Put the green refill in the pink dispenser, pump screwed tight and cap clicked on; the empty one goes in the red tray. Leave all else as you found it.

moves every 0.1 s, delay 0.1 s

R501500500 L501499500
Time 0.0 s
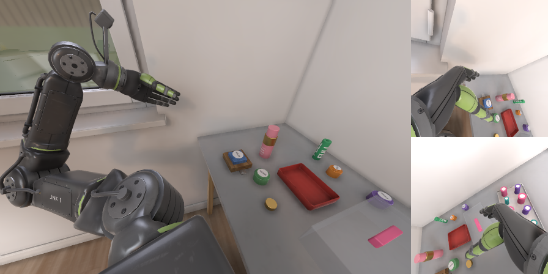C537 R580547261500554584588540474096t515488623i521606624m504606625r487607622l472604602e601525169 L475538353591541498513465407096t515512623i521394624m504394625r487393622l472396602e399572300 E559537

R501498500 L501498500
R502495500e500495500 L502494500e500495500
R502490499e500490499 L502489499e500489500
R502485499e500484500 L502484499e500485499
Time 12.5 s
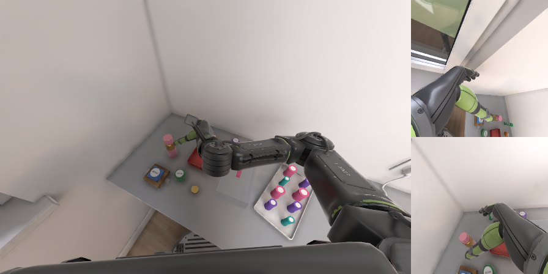C549 R481594336429557542551500586096t515488623i524605624m506606625r490541566l479539560e574585309 L377533267544541580588465469096t515512623i521394624m504394625r487393622l472396602e389567176 E497550

hold
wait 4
R502499500
hold
hold
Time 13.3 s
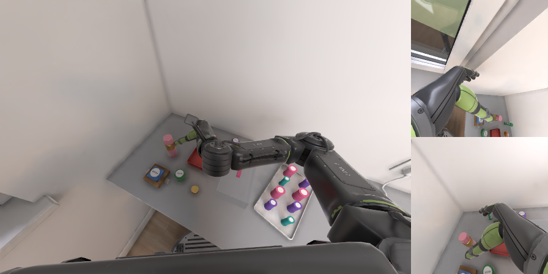C549 R481594336429557542551500586096t515488623i524605624m506606625r490541566l479539560e574584309 L377533267544541580588465469096t515512623i521394624m504394625r487393622l472396602e389567176 E497550

R498503500500502500500t500502501i500497501m500498500 L505502505500502502500t500498501i500502501m500502500r500502500l500502501e494506508
R493509500501505501500t500512501i500486501m500488500 L508506511500505504500t500489501i500512501m500512500r500512500l500509505e489512515
R486517499502510502500t500511501 L513512520499509507500r500512500e489511515
R481524498503514503500t500507501i500493500m500488500e458536489 L518516528499513510500t500488500i500512500m500512500r500512500
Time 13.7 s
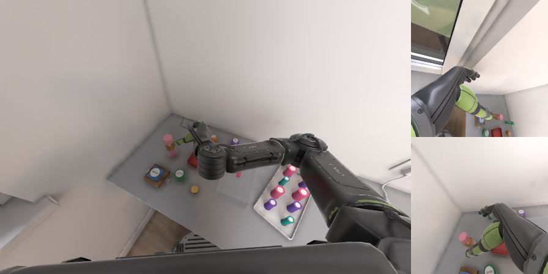C549 R478598336432556548558500582083t515497624i524593626m506597625r490541566l479539560e567588309 L380536272547544577588470463084t515503624i521405626m504403625r487403622l472402606e385571180 E497550

R478532497503516504500t500505500i500498500m500495500e453551475 L521518532499515511500t500493501i500502500m500501500r500505500l501504502
R478538498503516504500t500506501i500498500m500498500e456553465 L522518532499515512500t501474500i500512501m500507500r500504500l501503501
R481542500503513503500t500520500i499490500m500493499r500500498l500501498e466547460 L523518531499515512500t500490500i500505500m500503500e492494508
R486547503502509502500t500505500i500498500m500496500r499500500l500500499e477541457 L523518531499515512500t501479498i500512500m500507500
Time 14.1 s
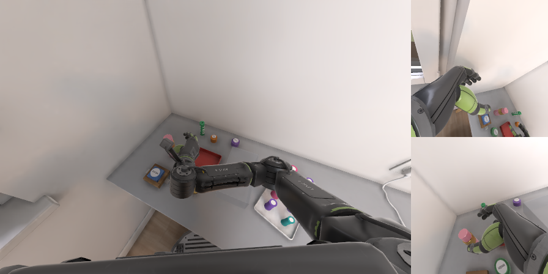C550 R469614336442550564574499567070t515505625i524589626m506591625r490541566l479539559e551609295 L389545285555554564581484443056t516484625i521415626m504410625r488409622l473408608e382570185 E497550

R491548505501505501500t501517499i499492500m500490499r500500498l500500498e487533460 L523518531500514512500t499513499i500495499m500499500
R495545505t500490499i500505499m500504500r500500501l500500501e494521472 L523518532500514512500m500499500
R497534504e498509486 L523519532499515512500
R499522503i501506500e499503495 L523519532499515512500
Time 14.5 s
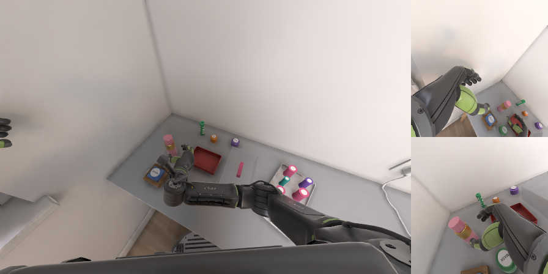C549 R466633338445550567577499564067t515507625i523589625m506589625r490540566l479539559e547619283 L399554299558565550568497426069t515495624i521411625m504410625r488409622l473408608e375566193 E497550

R500510502 L523519531499515512500
L523518530499514512500
L523518529500514512500
L524518528500515512500
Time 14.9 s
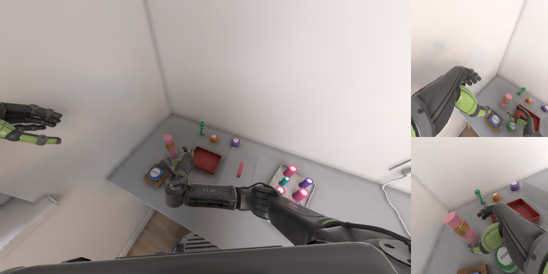C550 R466636338445549567577499564074t515502624i524591626m506592625r490541566l479539559e547620282 L409564311555575536549506413071t514496624i521410625m504410625r488409622l473408608e369560206 E497550

L524518527499515512500
L525518527499514512500
L525519527499514512500
L525519525500514512500
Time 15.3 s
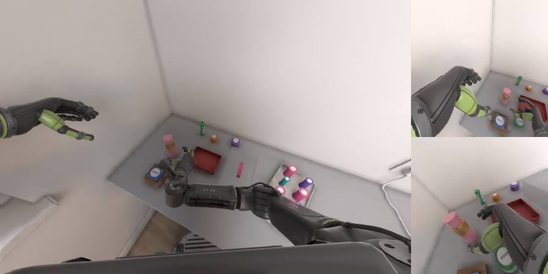C550 R466636338445550567577499564074t515502624i524591626m506592625r490541566l479539559e547620282 L420574324546586521523512403071t514497624i521410625m504410625r488409622l473408608e364554223 E497550

L526518524500515511500
L526518523499515512500
L526518523499514512500
L527518522500514512500
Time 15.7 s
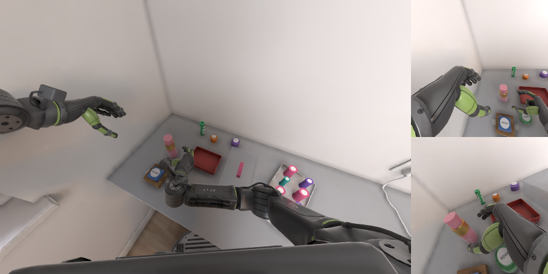C550 R466636338445550567577499564074t515502624i524591626m506592625r490541566l479539559e547620282 L429582333536593512501512401071t514497624i521410625m504410625r488409622l473408608e365551243 E497550

L527518522500515512500
R501499499 L527519522499515512500e512494543
L527519522499515512500e515495543
L527518522500515512500e518497542
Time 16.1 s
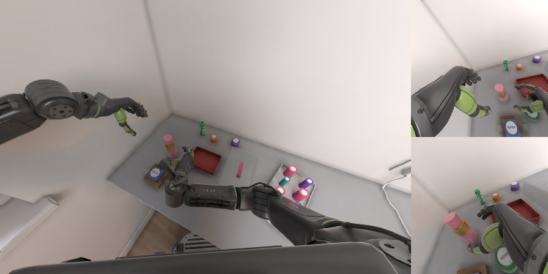C550 R466636338445550567577499564074t515502624i524591626m506592625r490541566l479539559e547620282 L440592343520598504476509403071t514497624i521410625m504410625r488409622l473408608e370549262 E497550

L527520521500514512500e520499540
L527521521500514511500e522500538
L524528518500513510500e522503533
L519533515500510508500
